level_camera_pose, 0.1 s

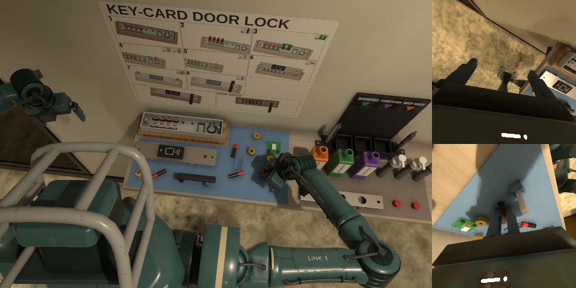R 169 1018 389, -34 91 23, -56 0 -83, 13. L -480 873 516, -1 100 9, 99 0 14, 110. Base. Camera 1034, 0 90 44, 100 0 0
R542755347466591523444500417013 L380718379499600509599500514110 B500500500

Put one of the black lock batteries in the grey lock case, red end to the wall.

R542753348466591524443500418007
